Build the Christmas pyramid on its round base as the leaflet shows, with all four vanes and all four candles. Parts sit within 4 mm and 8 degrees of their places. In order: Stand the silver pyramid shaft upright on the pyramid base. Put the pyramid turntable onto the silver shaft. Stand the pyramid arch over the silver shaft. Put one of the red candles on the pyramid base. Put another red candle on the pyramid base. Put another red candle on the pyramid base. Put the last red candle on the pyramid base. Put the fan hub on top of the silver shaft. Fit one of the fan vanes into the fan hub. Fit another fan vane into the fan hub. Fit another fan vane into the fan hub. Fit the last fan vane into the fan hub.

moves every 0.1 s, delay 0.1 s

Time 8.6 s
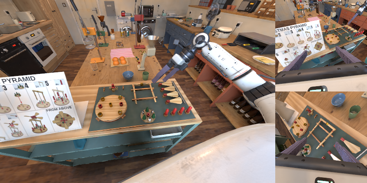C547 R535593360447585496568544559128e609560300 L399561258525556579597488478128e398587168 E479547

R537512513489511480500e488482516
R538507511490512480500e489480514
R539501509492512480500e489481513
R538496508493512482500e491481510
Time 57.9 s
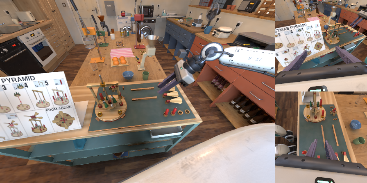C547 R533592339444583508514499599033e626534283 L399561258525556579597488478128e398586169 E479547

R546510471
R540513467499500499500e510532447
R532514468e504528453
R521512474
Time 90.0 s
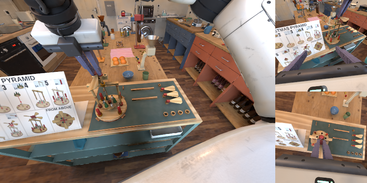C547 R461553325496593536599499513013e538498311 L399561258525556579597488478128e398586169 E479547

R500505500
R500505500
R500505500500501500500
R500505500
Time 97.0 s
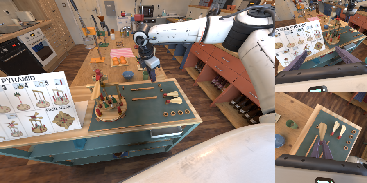C547 R522589361528594516550500414013e573517320 L399561258525557579597488478128e398586169 E479547

R460470487501469499500
R461471487501469499500
R461471485501469500500e488483495
R460471483501469500500e489483494
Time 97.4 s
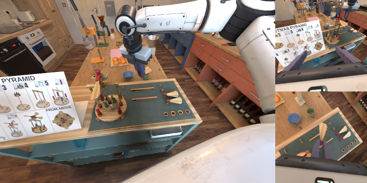C547 R504576355519594529585499447013e565510319 L399561258525557579597488478128e398586169 E479547

R458469481501469500500e486485494
R456468478500471500500
R456467475500475500500
R458468474501480500500
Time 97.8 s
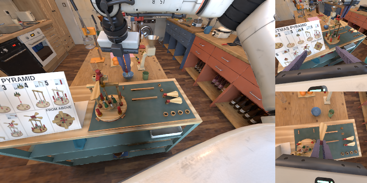C547 R485562345504593536599499490013e558502317 L399561258525557579597488478128e398586169 E479547

R465473477501485500500
R475481483500490501500
R486490490500494501500
R495496496
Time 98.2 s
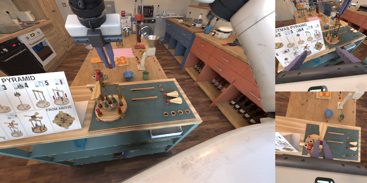C547 R471551336496593537599500511013e549497313 L399561258525556579597488478128e398586169 E479547

hold
hold
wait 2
R487500501
R474500502
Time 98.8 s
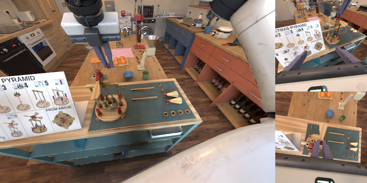C547 R471550336496593537599500512013e548497313 L399561258525556579597488478128e398586169 E479547

R472502501501499500500
R478504501
R489503501
hold
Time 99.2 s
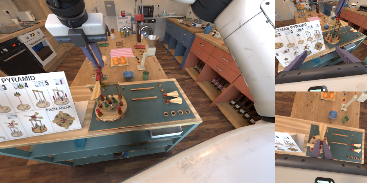C547 R460551336496593537599499513013e538498311 L399561258525556579597488478128e398586169 E479547

hold
hold
hold
R500502500
R500504500
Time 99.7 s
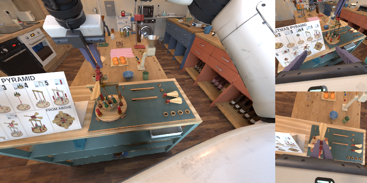C547 R459552336495593537599500513013e537498311 L399561258525556579597488478128e398586169 E479547

R500505500
R500505500
R500506500
R500506501
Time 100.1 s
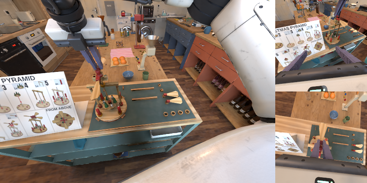C547 R459554336495593537599500513013e537499311 L399561258525556579597488478128e398586169 E479547

R500505502
R500504503
R500504503
R500504503
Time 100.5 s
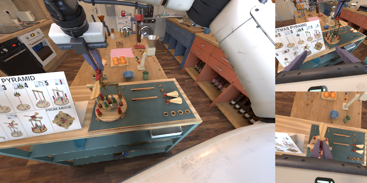C547 R459556337495593537599500513013e537500312 L399561258525556579597488478128e398586169 E479547

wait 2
R500500500
hold
R500500500500501500512
hold
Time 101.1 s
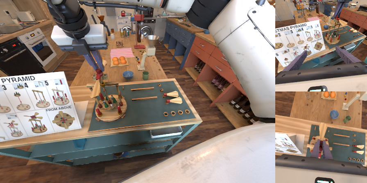C547 R459557338495593537599500513013e537501312 L399561258525556579597488478128e398586169 E479547

hold
hold
hold
hold
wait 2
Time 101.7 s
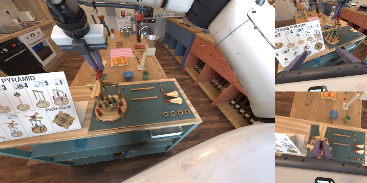C547 R459557338496593537599500512015e537501312 L399561258525556579597488478128e398586169 E479547

R500498499
R500490496
R502481493
R506480496
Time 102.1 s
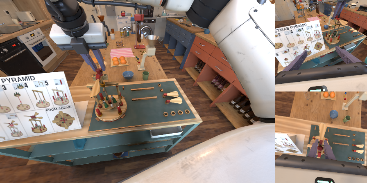C547 R459555337496593537599500512025e537500312 L399561258525557579597488478128e398586169 E479547

R512485503
R524495516500505500500
R537505527500512500500
R545513531499517500500
